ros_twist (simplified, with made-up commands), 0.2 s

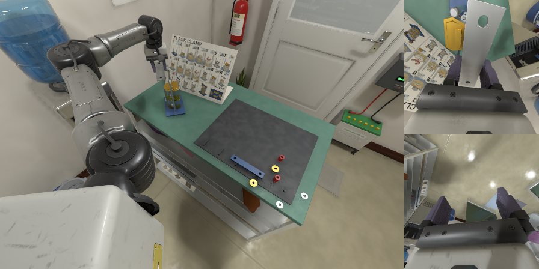R 479 -336 299, 0 0 -100, 0 -100 0, 94. L 53 826 248, 0 0 -100, -99 -10 0, 40. Base. Head 83 53. Camera 169 74 676, 7 60 -80, 99 -12 0

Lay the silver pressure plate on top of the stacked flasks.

right_twist: {linear: {x: 0.000, y: 0.000, z: 0.000}, angular: {x: 0.00, y: 0.00, z: 0.00}}
right_gripper: {position: 0.094}
left_twist: {linear: {x: 0.033, y: 0.004, z: -0.002}, angular: {x: 0.00, y: 0.00, z: 0.00}}
left_gripper: {position: 0.000}
cmd_vel: {linear: {x: 0.000, y: 0.000}, angular: {z: 0.00}}
head: {pan: 0.00, tilt: 0.00}
